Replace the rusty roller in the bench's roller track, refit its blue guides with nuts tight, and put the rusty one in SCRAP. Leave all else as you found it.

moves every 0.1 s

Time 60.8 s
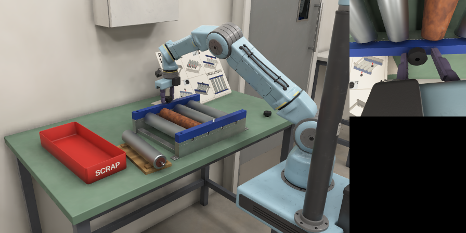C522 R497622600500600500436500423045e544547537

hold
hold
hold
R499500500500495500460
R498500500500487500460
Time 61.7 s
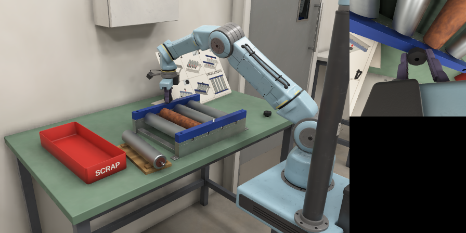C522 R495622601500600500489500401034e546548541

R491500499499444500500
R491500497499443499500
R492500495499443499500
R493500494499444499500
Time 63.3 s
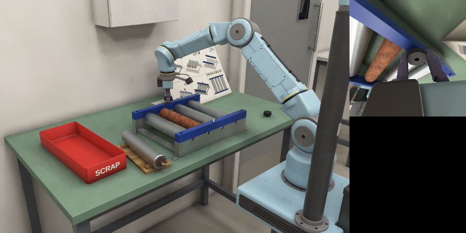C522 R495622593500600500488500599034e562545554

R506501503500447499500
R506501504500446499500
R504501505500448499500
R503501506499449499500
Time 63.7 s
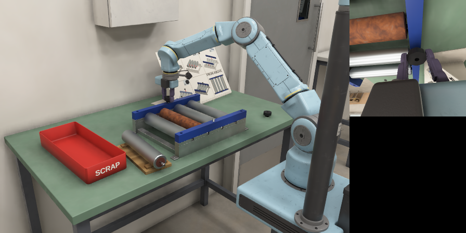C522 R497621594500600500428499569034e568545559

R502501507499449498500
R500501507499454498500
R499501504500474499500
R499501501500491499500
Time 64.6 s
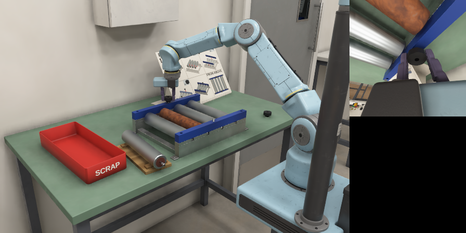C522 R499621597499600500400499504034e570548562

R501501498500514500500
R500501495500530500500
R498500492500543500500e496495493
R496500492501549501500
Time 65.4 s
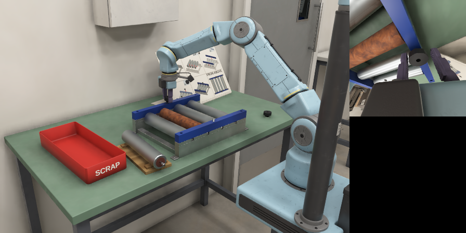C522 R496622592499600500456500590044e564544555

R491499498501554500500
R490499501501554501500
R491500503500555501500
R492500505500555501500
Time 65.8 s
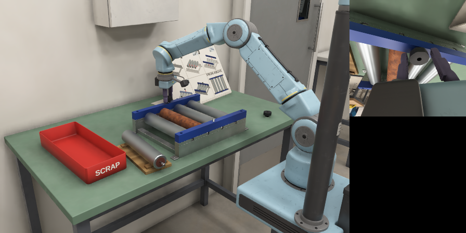C522 R492622592500600500546500589044e558545551

R493500507501556500500
R494500508501556500500e488508496
R495501509500558501500
R498500510500559501500
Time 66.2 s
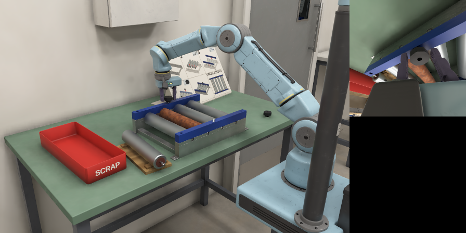C522 R489622596500600500597500524044e553548549

R500499510501558501500
R502500510501556501500
R505500510500557501500
R506500508500556501500
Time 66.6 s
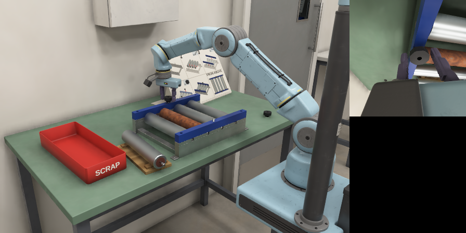C522 R490622600500600500582500443044e549550546

R508500506500556500500
R509500504500556500500
R510500503501557501500
R510500501501556501500
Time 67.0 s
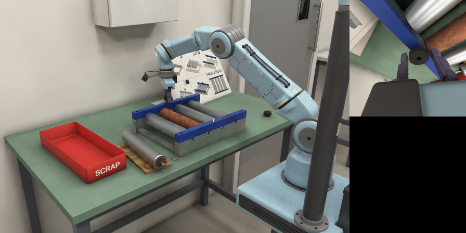C522 R494622602500600500510500401044e547549542

R510500498500555501500
R508500495500556500500e496495488
R506499494500547500500e496496488
R503500497501526500500
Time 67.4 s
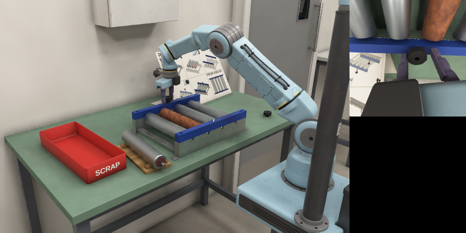C522 R497622600500600500437500423044e544547537

hold
R500500500
hold
R500500500500498500460
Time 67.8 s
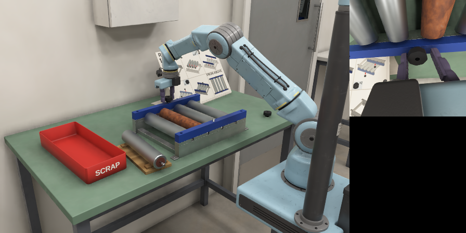C522 R497622600500600500432501427044e544547536

R499500500500494500460
R497500501499483500460
R495500502499464500500
R492499503500450500500
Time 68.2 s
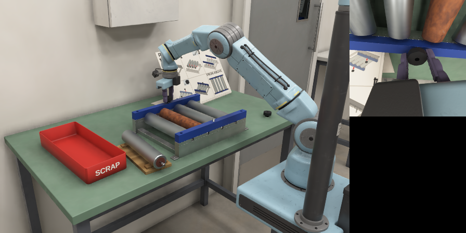C522 R496622601500600500455500410035e545547538

R491499501500445500500
R491499500499443500500
R491499498499443499500
R492499497499444499500
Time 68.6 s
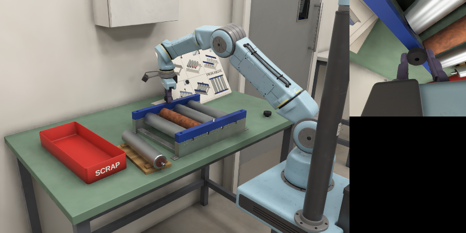C522 R493622601500600500537500407034e548548543

R493499495499444499500
R494499494499444499500
R495499492499443499500
R497499492499443499500
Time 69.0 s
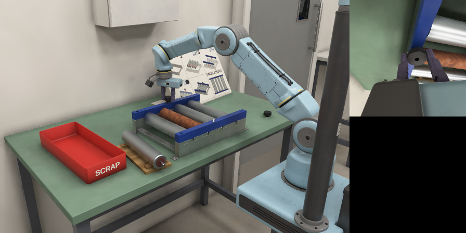C522 R490622598500600501594501465034e550548546

R499499491499443499500e511497509
R500499491499443498500
R502499492499443498500
R504499493500444498500
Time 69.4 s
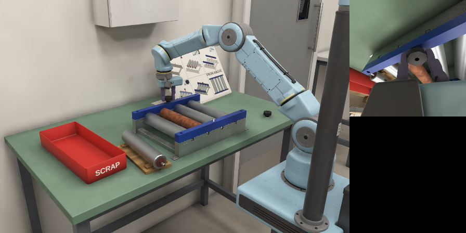C522 R491621595499600500588501548034e555546549

R505499494500443498500
R506499495500444498500
R507499497500444499500
R507499499500445499500
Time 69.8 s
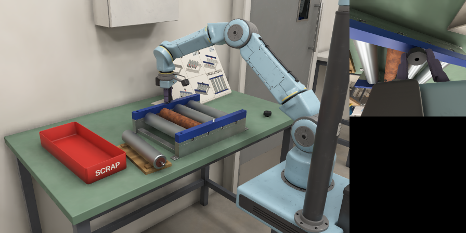C522 R493621593499600499522501597034e561545553

R507498500500447499500
R507499502500447499500e513501511
R506500503500448499500e513502512
R506501504500448499500e511503512
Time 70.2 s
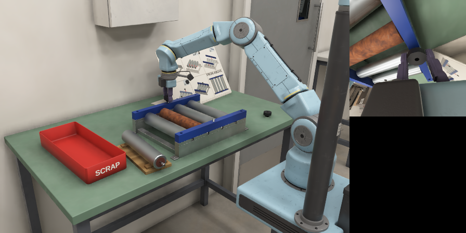C522 R496621593500600500447500585034e565545557

R505500505499448500500
R503500507499450500500
R502500507499450499500
R501500506500458499500
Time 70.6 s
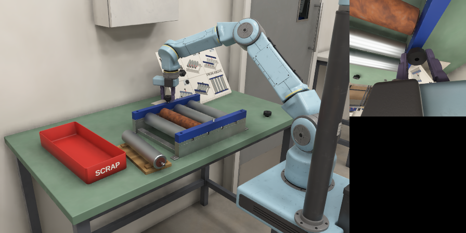C522 R498621596500600500405500532034e569547561

R500500503500478500500
R499501501
hold
hold
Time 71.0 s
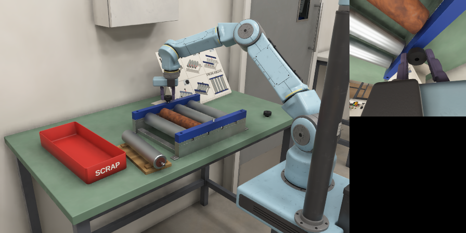C522 R499621597500600500400500504034e569548562

R499493500
R501486501
R508484506500507501500
R519487513500515500500
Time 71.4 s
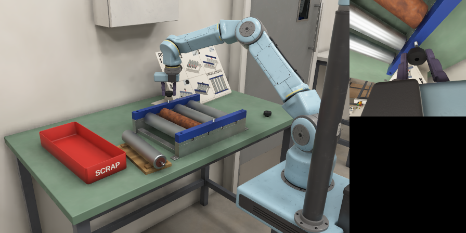C522 R501615599500600500401500511034e571546561

R532491521500523500500
R540495526500528500500
R546498530500532500500
R546500530500533500500e527494505
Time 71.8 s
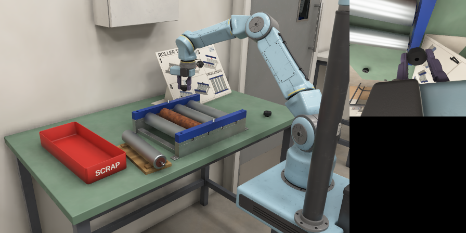C522 R518614610500600500414500551034e580542562

R546499530501533500500
R547500530501533500500
R546500530500533500500
R546500531500533500500
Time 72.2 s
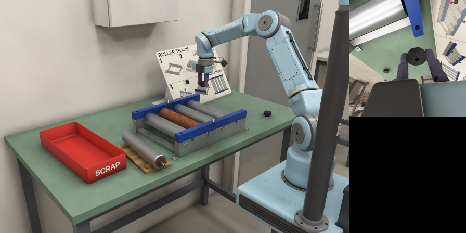C522 R536613622500600500444500583034e590540564

R546500530501534500500
R547500530501534500500
R546501530500532500500
R545506530500532500500
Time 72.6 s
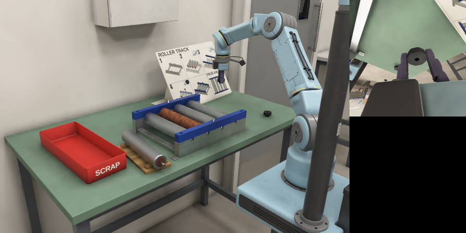C522 R556614635500600500492500600034e597541567

R539519527501529500500
R533532522501524500500
R525544517500517500500
R515548510500511500500e508521517
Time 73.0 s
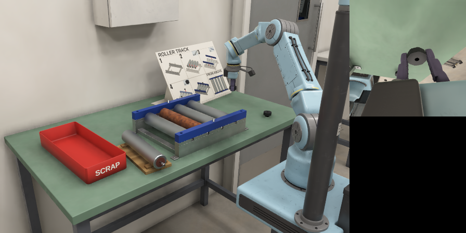C522 R572629645500600499530501595034e601548574

R507545505501506500500
R504537502
R501526500
R499517500500500500500
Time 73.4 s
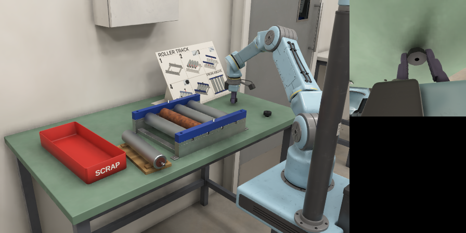C522 R573644646500600500534500594034e602555579

R499509500
hold
hold
R500500500500500500510
hold
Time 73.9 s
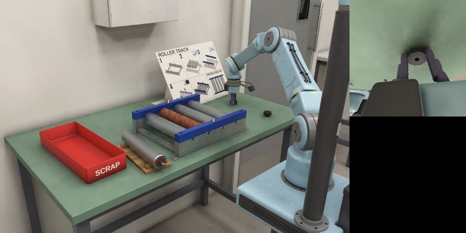C522 R573645646500600500534500594035e602556579

R500498500
R500493498
R499485497
R498471497500501500492
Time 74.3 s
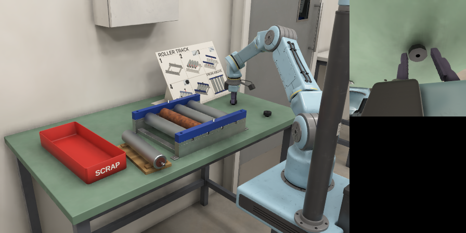C522 R573642646500600500534500594044e602554578

R496460498500503500500
R488453493500509500500
R478453487500516500500
R465464480500526500500
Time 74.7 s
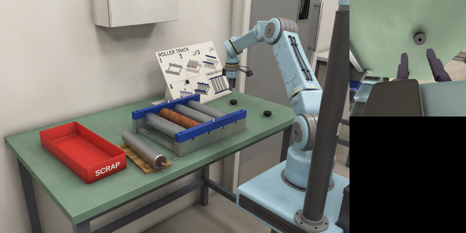C522 R568623642500600500546500589036e599545571

R455479475500533500500
R448491472501537500500
R447497471501539500500
R448500471501539501500
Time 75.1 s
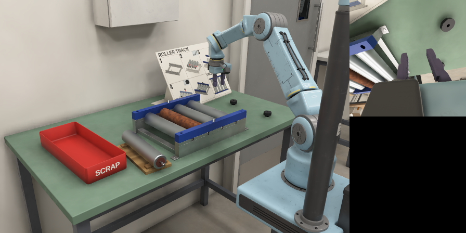C522 R546617631500600500585500552036e585540563

R449501471500539501500
R448500471500539501500
R447500471500539500500
R447500471500540500500
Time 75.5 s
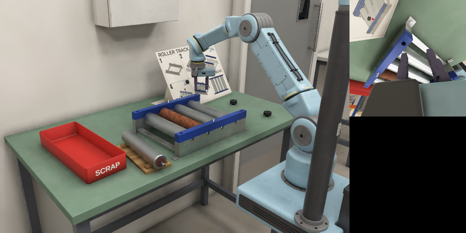C522 R524617618500600500600500497036e570540555

R447500470501539501500e467507484
R448501471501538501500e469509484
R451503473500537501500
R456508476500533501500
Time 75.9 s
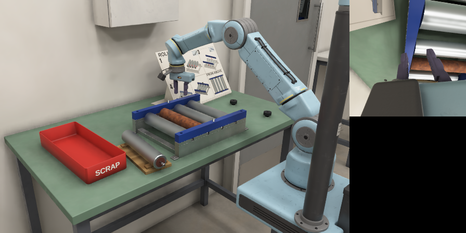C522 R501618605500600500582500443036e556544548

R466512481500525500500
R480518489500515500500
R492522497500506500500
R499520500
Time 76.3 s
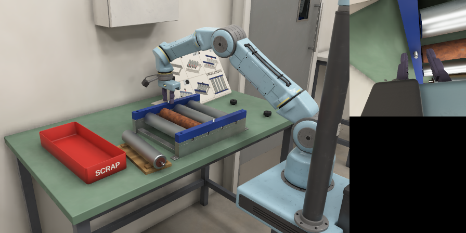C522 R491625600501600500565500424036e548550545

R500517500
R500509500
R501503500
hold
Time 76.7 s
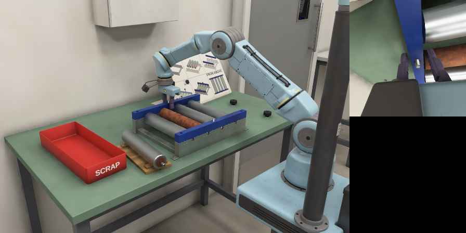C522 R492630600500600500565500424036e547551546

R500500500
R500500500500500500464
R502500498
R503499496
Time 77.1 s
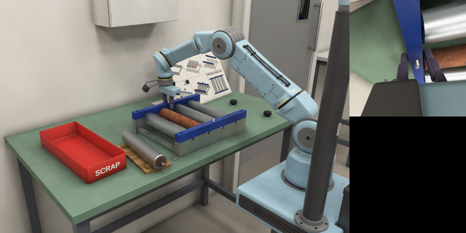C522 R492630600500600500565500424026e548551546

R502499497
R500498499
R500492500
R500483500
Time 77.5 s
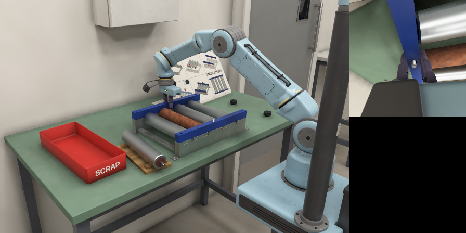C522 R492628599500600500565500424022e548549545

R500475500
R502468500500499500500
R510469500500494500500
R520473501500488500500
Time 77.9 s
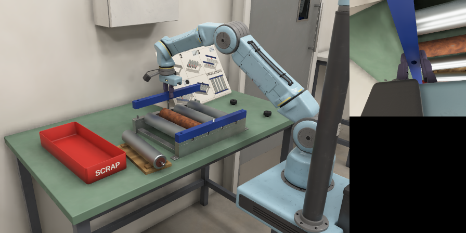C522 R494616599500600500568500427022e551545543

R535481503500479500500
R546489504499471500500
R553495505499467499500
R555498504499466499500
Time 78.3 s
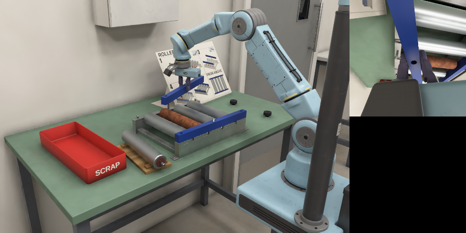C522 R512611601500600500591500459022e565534543

R554500503500467499500
R555500504500466499500
R553499504499467499500
R554500505499466499500
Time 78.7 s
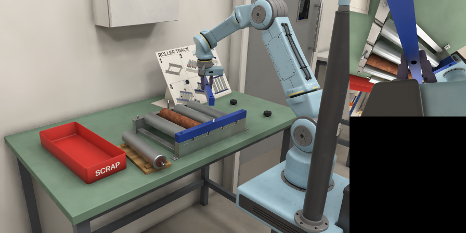C522 R536611603500600500600500509022e581526542

R554505504499467499500e535490501
R550512504499469500500
R542525504500474500500
R533538503500479500500
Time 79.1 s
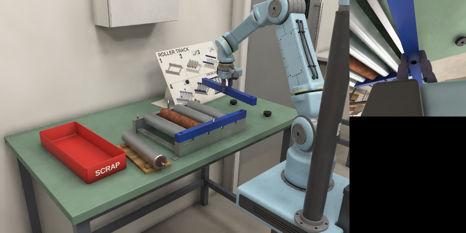C522 R557617605499600500585501553022e594523544

R521546501500486499500
R513548501500492499500
R506541500500496500500
R502532500
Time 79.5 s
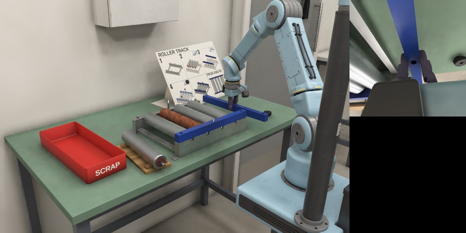C522 R564635605500600500576500565022e594529553

R501522500
R500515500
R500508500
hold
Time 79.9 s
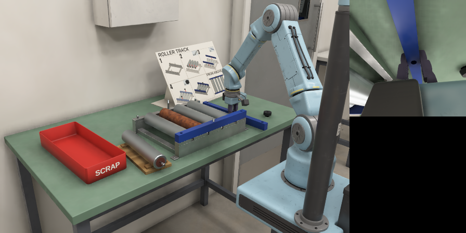C522 R564644605499600500576500565022e593532557

hold
R500500500499500499514
hold
hold
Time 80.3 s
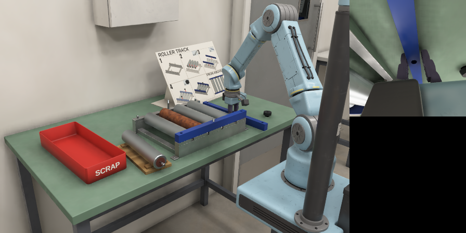C522 R564644605500600500576500565026e593533557

R500500499500500500500
R500499499
R499493499
R498483499
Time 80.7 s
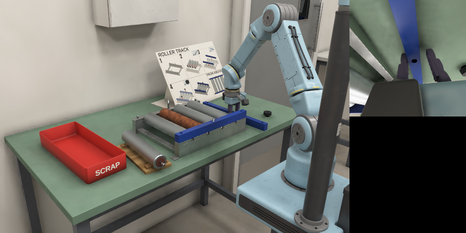C522 R564643605500600500576500565036e593532556

R498468497500501500500
R497456494500504500500
R491451483500514500500
R484454471500524500500
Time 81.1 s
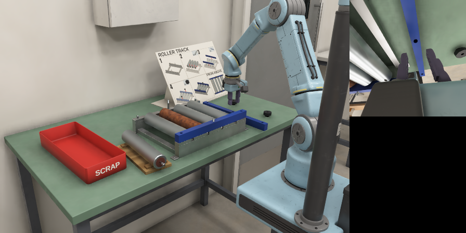C522 R562626601500600500582500557036e595524545

R479469459500532500500
R476486454500537500500
R475496452500539500500
R476499453500538500500
